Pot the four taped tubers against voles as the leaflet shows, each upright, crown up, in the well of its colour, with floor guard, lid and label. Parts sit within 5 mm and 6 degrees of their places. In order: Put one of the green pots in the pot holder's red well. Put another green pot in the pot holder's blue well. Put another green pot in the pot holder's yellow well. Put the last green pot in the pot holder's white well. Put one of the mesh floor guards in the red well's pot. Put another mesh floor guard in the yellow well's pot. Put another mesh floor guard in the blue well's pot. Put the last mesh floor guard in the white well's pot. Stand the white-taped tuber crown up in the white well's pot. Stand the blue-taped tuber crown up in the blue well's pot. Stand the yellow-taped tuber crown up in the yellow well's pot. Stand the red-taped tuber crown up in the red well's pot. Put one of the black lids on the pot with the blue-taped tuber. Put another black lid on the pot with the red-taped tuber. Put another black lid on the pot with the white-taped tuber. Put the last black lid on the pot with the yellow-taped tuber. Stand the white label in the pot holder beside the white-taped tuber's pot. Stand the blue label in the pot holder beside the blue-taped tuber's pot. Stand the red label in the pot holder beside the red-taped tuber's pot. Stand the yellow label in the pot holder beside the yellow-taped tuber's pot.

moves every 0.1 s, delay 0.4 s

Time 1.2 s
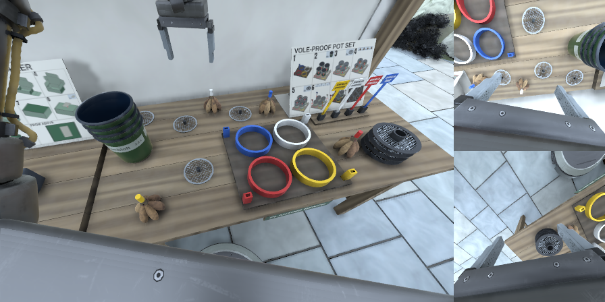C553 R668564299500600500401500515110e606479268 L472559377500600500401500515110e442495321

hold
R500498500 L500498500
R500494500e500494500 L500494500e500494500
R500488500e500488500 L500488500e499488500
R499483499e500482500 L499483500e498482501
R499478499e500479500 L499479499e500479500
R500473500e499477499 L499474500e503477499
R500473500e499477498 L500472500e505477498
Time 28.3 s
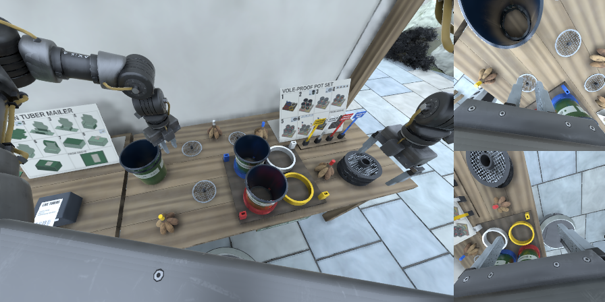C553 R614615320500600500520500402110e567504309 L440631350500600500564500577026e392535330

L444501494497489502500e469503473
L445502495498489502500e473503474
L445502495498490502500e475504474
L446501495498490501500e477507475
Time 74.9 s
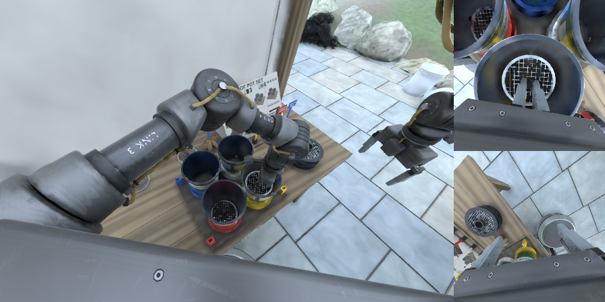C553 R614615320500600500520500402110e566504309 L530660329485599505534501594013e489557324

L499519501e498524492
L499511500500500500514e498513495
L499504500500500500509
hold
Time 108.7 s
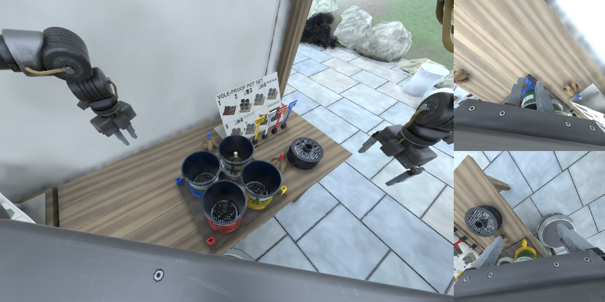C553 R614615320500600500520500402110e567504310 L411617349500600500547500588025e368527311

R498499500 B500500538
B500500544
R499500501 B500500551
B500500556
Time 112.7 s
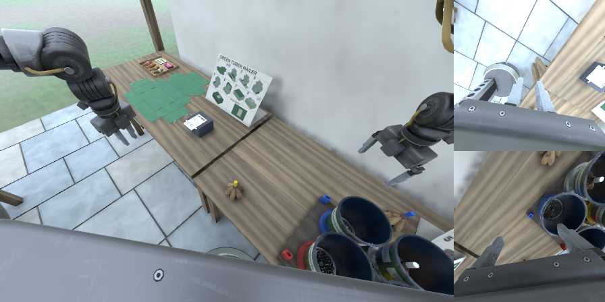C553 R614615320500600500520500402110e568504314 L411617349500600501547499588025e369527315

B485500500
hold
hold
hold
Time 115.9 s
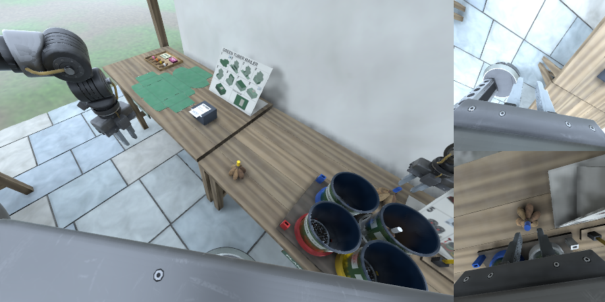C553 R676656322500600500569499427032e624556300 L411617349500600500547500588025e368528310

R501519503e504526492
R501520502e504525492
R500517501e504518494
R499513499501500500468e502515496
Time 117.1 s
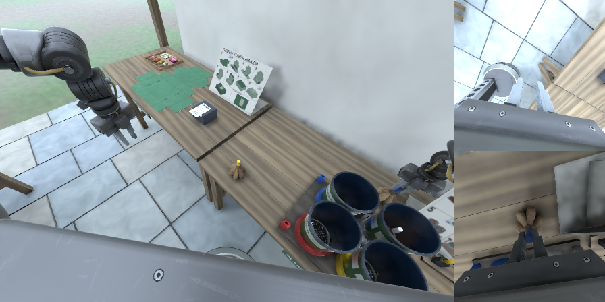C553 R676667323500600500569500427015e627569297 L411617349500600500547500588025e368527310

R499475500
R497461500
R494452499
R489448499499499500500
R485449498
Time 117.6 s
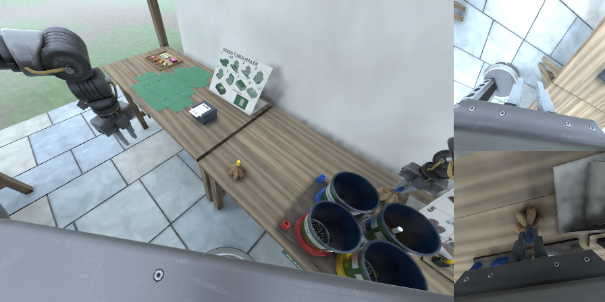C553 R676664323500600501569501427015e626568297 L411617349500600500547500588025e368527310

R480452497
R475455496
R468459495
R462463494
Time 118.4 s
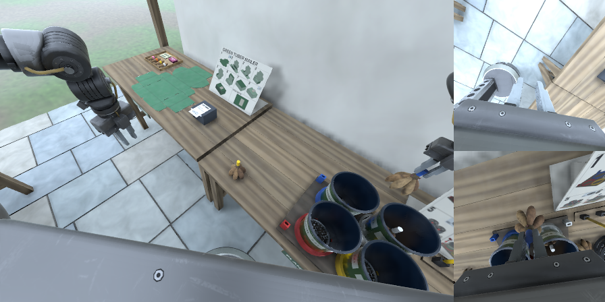C553 R661626321500600501569500428015e606537311 L411617349500600500547500588025e368527310

R449489492e451488506
R449493492e453491504
R453500493
R460508494
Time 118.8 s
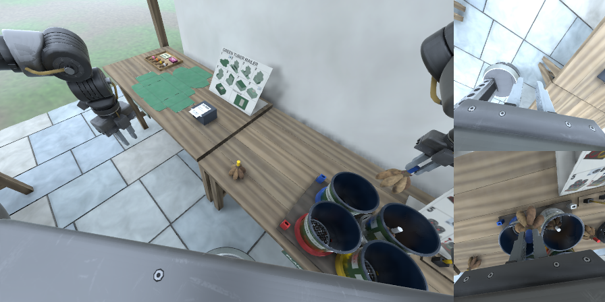C553 R642616318500600501569500428015e587525316 L411617349500600500547500588025e368527311

R474515496
R488518498
R497512499
hold
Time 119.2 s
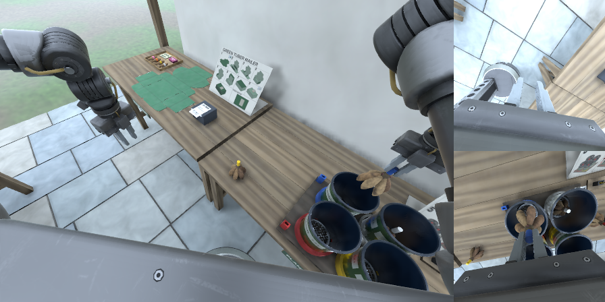C553 R622615315500600501569500428015e567522318 L411617349500600500547500588025e368527311

R500500500
hold
R499501500
R500509500
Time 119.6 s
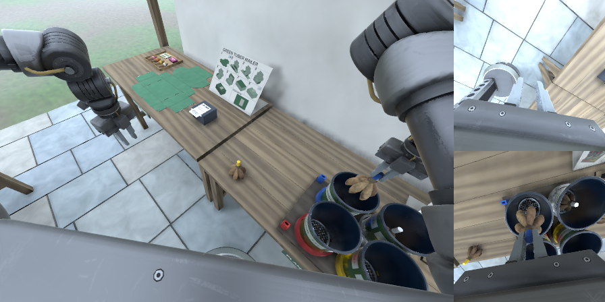C553 R616621314500600500569500428015e561526319 L411617349500600500547500588025e368527310

R500519500
R500530500
R500539500
R500545500
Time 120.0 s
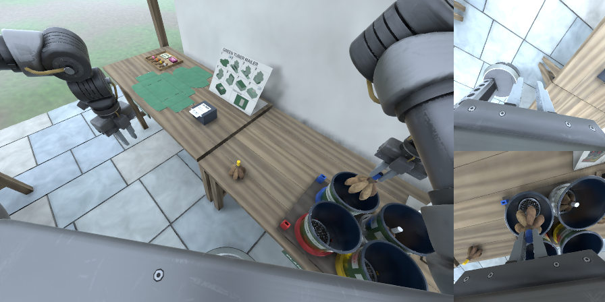C553 R616621314500600500569500428015e562526319 L411617349500600500547500588025e368527311

R500547500
R500547499e505534504
R500544499e506533502
R500535500e505528501
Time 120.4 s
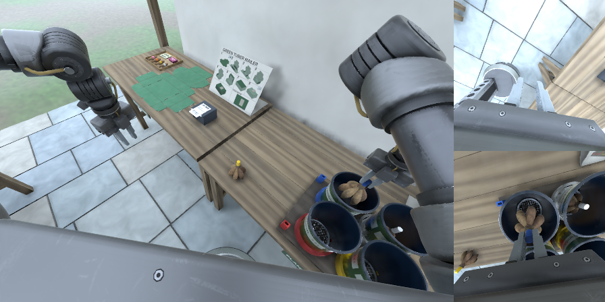C553 R616635314500600500569500428015e563536322 L411617349500600500547500588025e368527310

R499527500e504521500
R500516500
R500508500500500500514
R500503500500500500511
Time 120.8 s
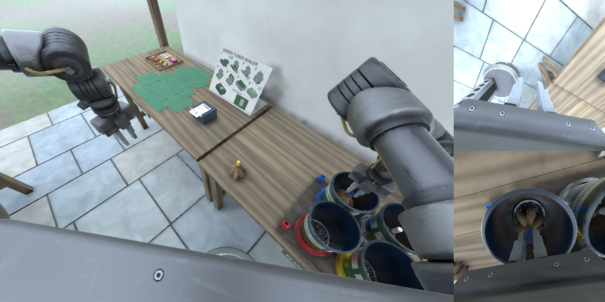C553 R616655314500600500569500428015e566551323 L411617349500600500547500588025e368527310

R500501499
hold
hold
hold
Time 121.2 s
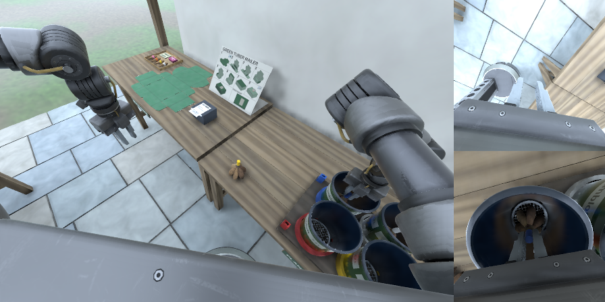C553 R616661314500600500569500428022e567557323 L411616349500600500547500588025e368527310

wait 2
R500488500 L514503501500503500506
R500474500 L529506502500506500500
R503459500500501500500 L542509503500508500500
R506452498500502500500 L549510503500510500500e535497529
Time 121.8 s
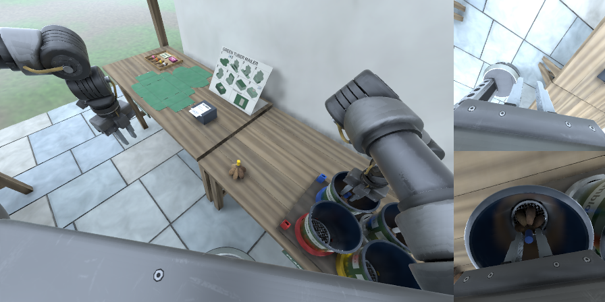C553 R616661314500600500569500428026e567557323 L411616349500600500547500588025e368527310

R512448496500504500500 L552511503500510500500e540497530
R519450493500507500500 L552511503500510500500e542500528
R527454490499510500500 L552511503500511500500e543504526
R534459488499512500500 L552511503500511499500e544505523
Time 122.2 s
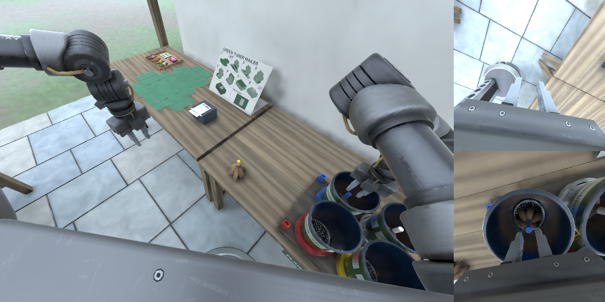C553 R617648314500600500568500427026e566550323 L424619350500600500555500584031e375527317

R540464486500514501500 L553511504500511499500
R543468485500515501500 L552511504500510500500
R545471484500516500500 L552511503500510500500
R543473485500516500500 L551512503501510500500
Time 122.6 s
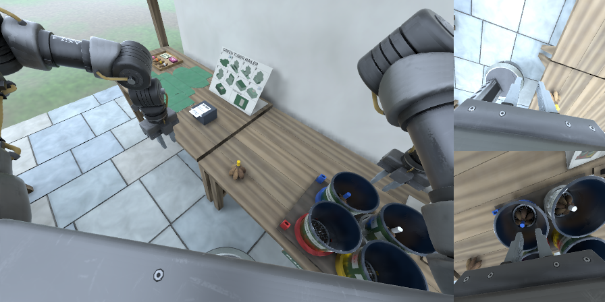C553 R626628311501600500560499420026e570534321 L446625351500600500567500574031e393528329

R536477487500513500500 L550513503501511499500e549508509
R527482490499510499500 L550514503500511499500
R515490494 L550515504500510500500
R504496499500502500500 L549518504500510500500
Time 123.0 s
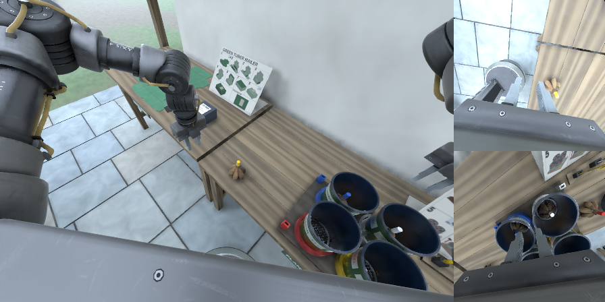C553 R644615304500600500540500408026e586524315 L468630353499600500578501563031e413531337

L547521504500510499500
L545524504501509499500
L541529503501508500500
R500500499 L534533502501507500500
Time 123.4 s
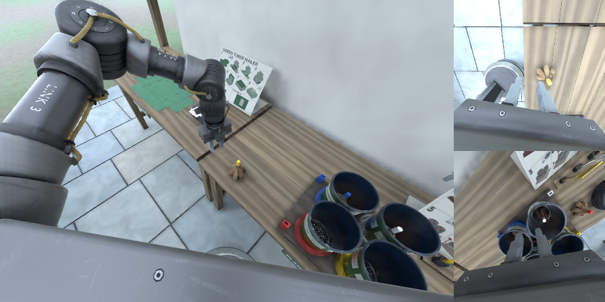C553 R654608301500600500529499404026e596518310 L490636355499600500587501550031e435535341

L520531501
L508524501
L501514501500501499500
hold
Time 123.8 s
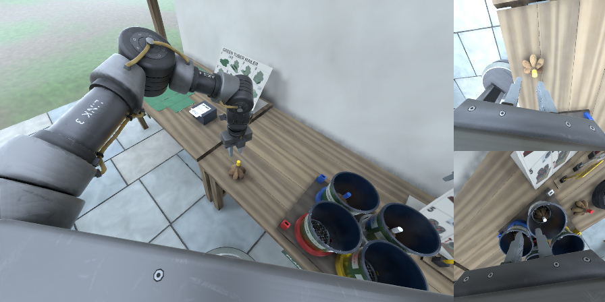C553 R654608301500600500528500404026e596518310 L508647356500600499592501538031e456545339

L499500500501500500500
L500499500
hold
hold
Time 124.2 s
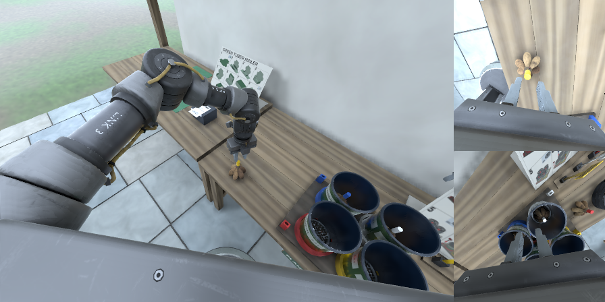C553 R654608301500600500528500404026e596518310 L512656356500600499594500535031e463553338

L499500500
hold
R499499500
hold
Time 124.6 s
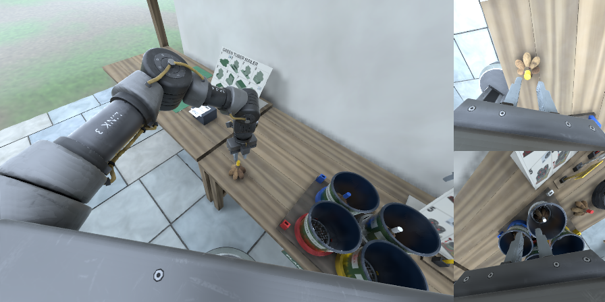C553 R654609301500600500528500404026e596518310 L512656356500600500593500536031e463553338

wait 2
L498508500e502502500
L497516499499500500500
L497521499
L498520499
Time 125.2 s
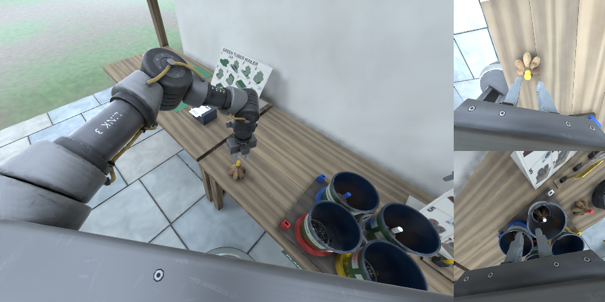C553 R653608301500600500528500404026e596518310 L512656356500600500593500536031e463553338

L499517500
L500512500500500500468
L500507500
hold
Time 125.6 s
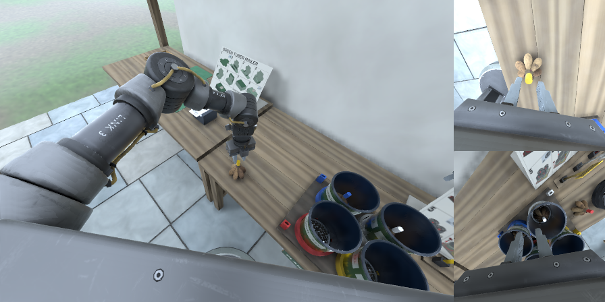C553 R653608301500600500528500404026e596518310 L511661356500600499593500536031e463556338

L500501499
hold
hold
hold
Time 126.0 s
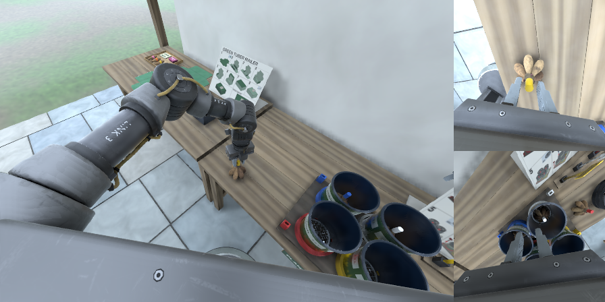C553 R653608301500600500528500404026e596518310 L511666356500600499593500536028e464561337

hold
L500488500
L500474499
L500458499
L500450497
L502445495
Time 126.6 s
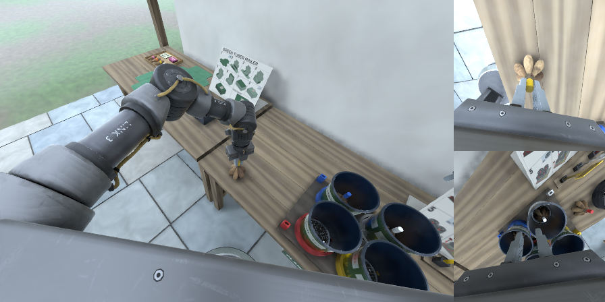C553 R653608301500600500528500404026e596518310 L511667356500600499593500536014e464561337

L504446491500501500500e496458497
L506448486
L509450480500501500500
L511454474500502500500
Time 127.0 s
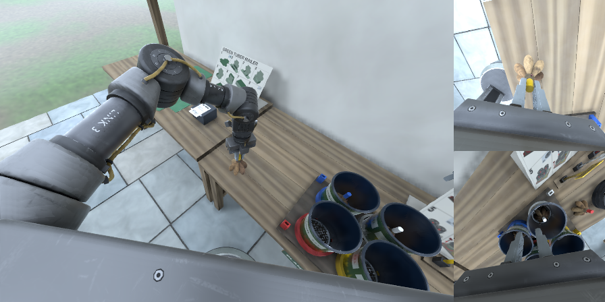C553 R653608301500600500528500404026e596518310 L511651355500600500593500536014e461549338

L513459470500502500500
L512467472500502500500
L509475478
L505487488
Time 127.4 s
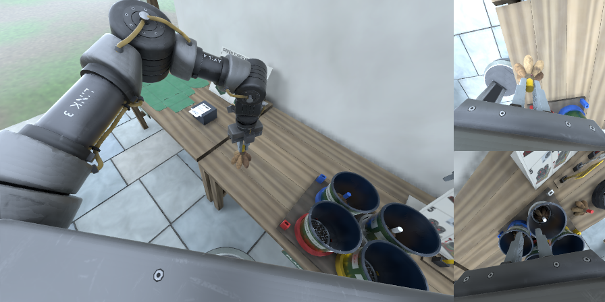C553 R654608301500600500528500404026e596518310 L513630349500600500594500535014e459533336

hold
R499500501
hold
L499499500
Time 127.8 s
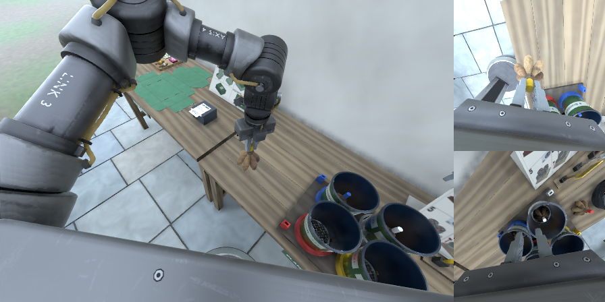C553 R653608301500600500528500404026e596518310 L518615338500600501595500532014e461523333

B500500496
B500500488
B501500478
R501500499 B501500468
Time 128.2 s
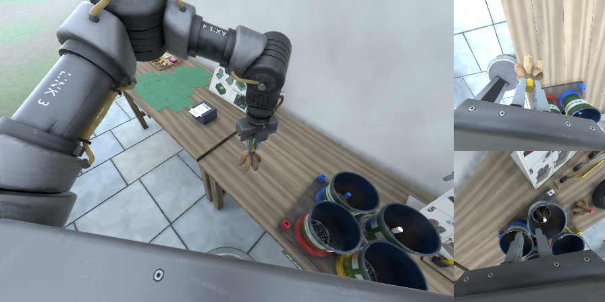C553 R653608301500600500528500404026e596518310 L519614337500600500595500532014e461523333

R502500498 L502500499500501500500 B502500460
L502499499 B502500453
B502500446
R500500499 B502500438
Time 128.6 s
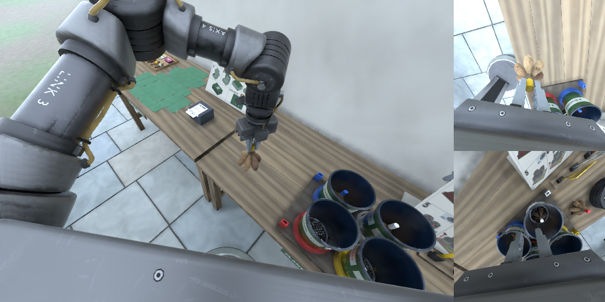C553 R654608301500600500528500404026e597518310 L519614337500600500595500532014e461522333

L501499499 B503500433
B503500428
B503500424
R500500499 B503500421
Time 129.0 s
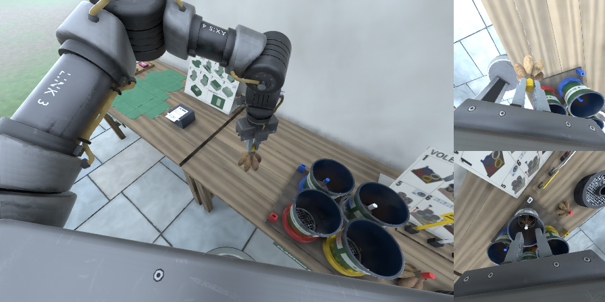C553 R654608301500600500528500404026e596518309 L519614337500600500595500531014e461522332

B503500418
R500499498 B503500416
B503500415
B504500416
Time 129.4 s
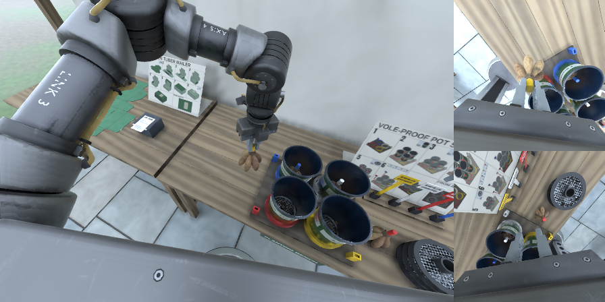C553 R654608301500600500528500404026e596518309 L519614337500600500595500531014e461522332

B504500419
B503500422
B503500424
B503500430
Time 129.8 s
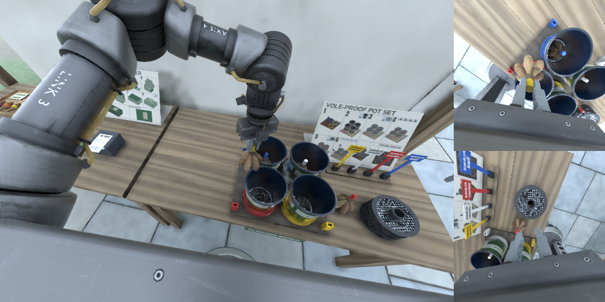C553 R654608300500600500528500404026e597518309 L519614337500600500595500531014e461522333

R499499500 B502500436
B502500442
B502500448
L498500500 B502500456
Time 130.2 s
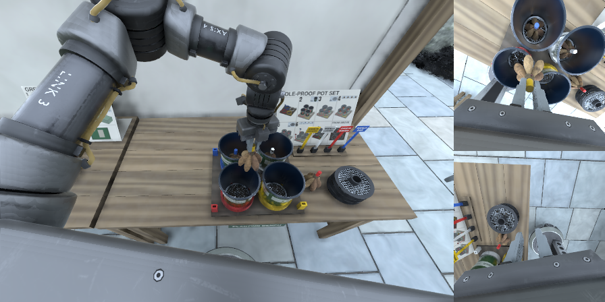C553 R654608300500600500528500404026e596518309 L519614337500600500595500531014e461522332

R499500501 B502500465
B501500474
B501500482
R498499501 L498499500 B500500491
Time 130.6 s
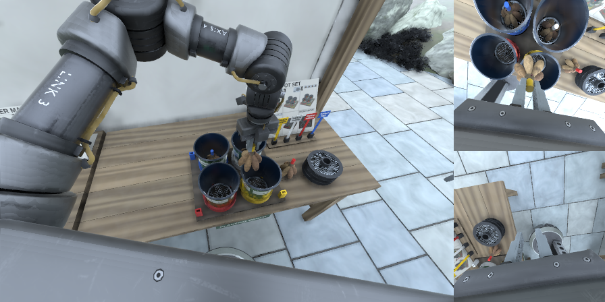C553 R654608301500600500528500404026e596518310 L519614337500600500595500531014e461523333

B500500495
B500500493
B500500492
hold
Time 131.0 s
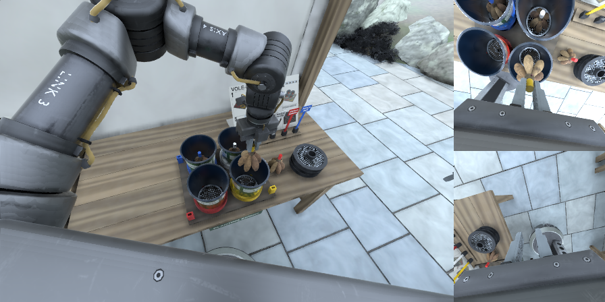C553 R654608301500600500528500404026e596518310 L519614337500600500595500531014e461523333

hold
hold
hold
hold
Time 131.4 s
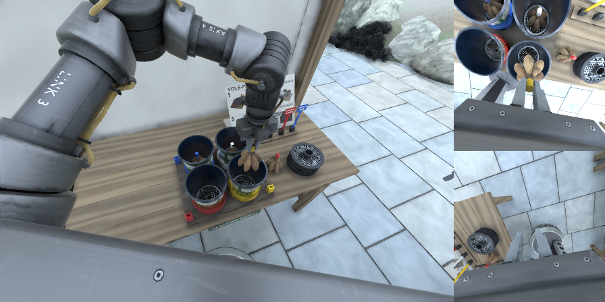C553 R654608301500600500528500404026e596518310 L519614337501600500595499531014e461523333

hold
hold
L498494499500499500500
L495492499
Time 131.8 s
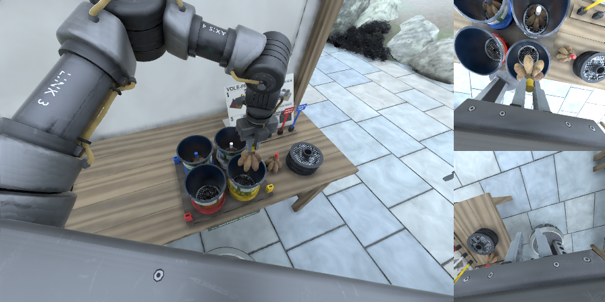C553 R654608301500600500528500404026e596518310 L519614337500600500595500531014e461523333

L495503500500499500500
L497516500
L499520500
L501516500
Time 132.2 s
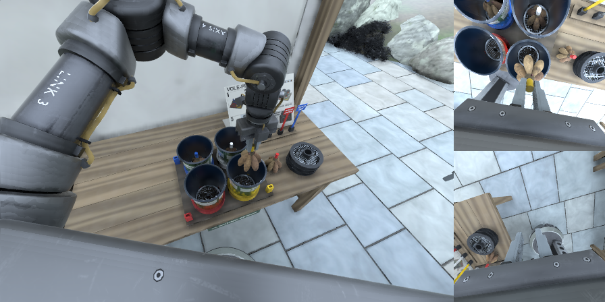C553 R653608301500600500528500404026e596518310 L518613337500600500595500532014e460522333

L500509500
hold
L499499499
hold
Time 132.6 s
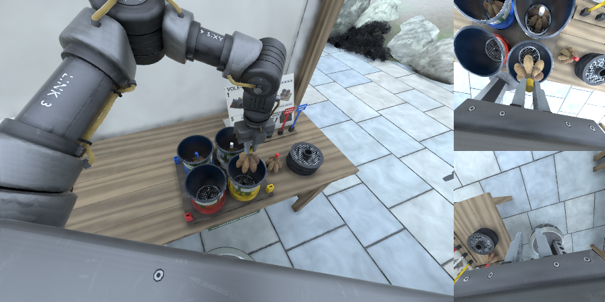C553 R654608301500600500528500404026e596518310 L517618337500600500595500533014e460525334

L500501500
L501509500
L501519500
L501530500
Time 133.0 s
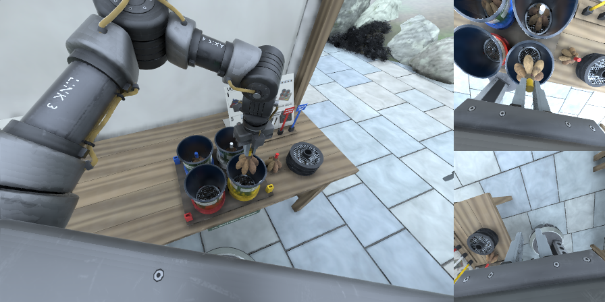C553 R653608301500600500528500404026e596518310 L517620337500600500595500533014e460527335

L500539500499500500500
L499545500
L500547500500500500500e508531502
L500547500
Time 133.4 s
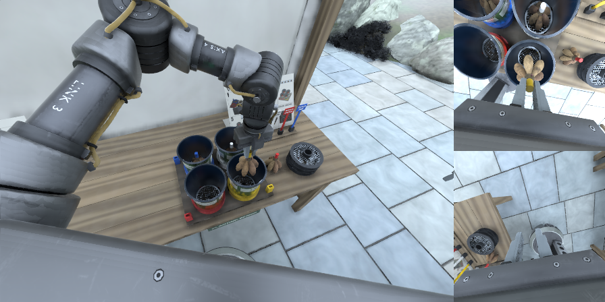C553 R653608301500600500528500404026e596518310 L517624337500600500595500533014e461530335

L500544499
L500536499
L499528500
L499517500
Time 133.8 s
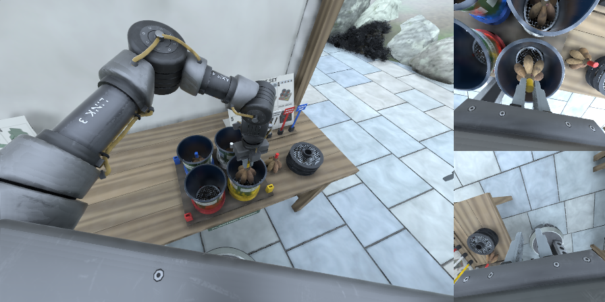C553 R654608301500600500528500404026e596518310 L518643337500600499595500533014e464543336

L500509499500500500515
L500503500500500500511
hold
hold
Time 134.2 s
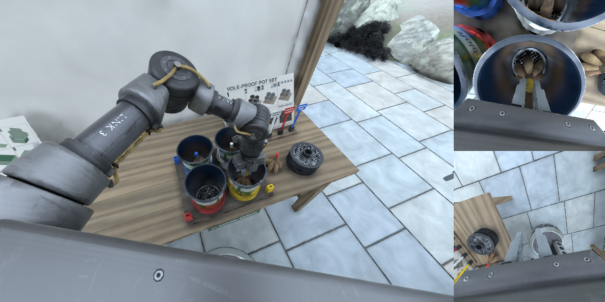C553 R653608301500600500528500404026e596518310 L518659337500600499595500533014e467555336

hold
hold
hold
hold
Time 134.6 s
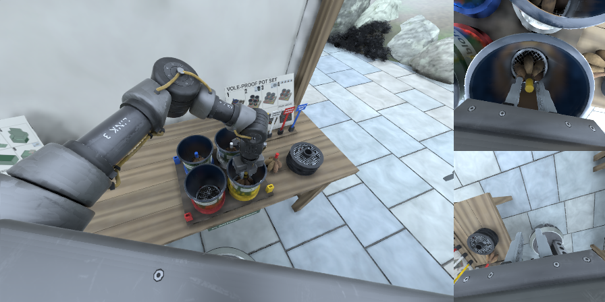C553 R653608301500600500528500404026e596518310 L518661337500600499595500533030e467557336

L500486500
L498472500
L490462501501498500500
L480458502500496500500e478466505
L466461504500493500500e465467507
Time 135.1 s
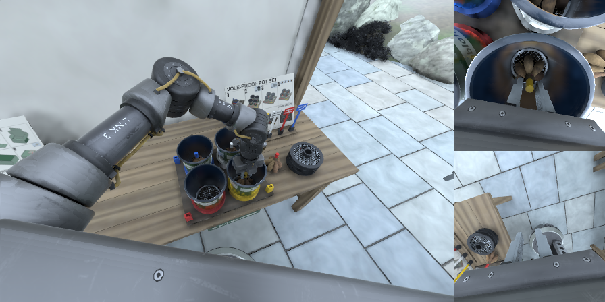C553 R653608301500600500528500404026e596518310 L517661337500600499595500533025e467557336

L454470505500491500500e453474508
L447478506499489500500e446482507
L444482506499489500500e446484503
L444486505499489500500
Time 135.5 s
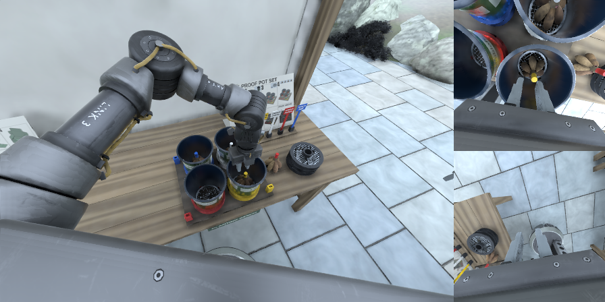C553 R653608301500600500528500404026e596518310 L512645338500600500593500536025e461546338

L444488505500489501500
L443489506500489501500
L443490506500489501500
L443492506500488500500
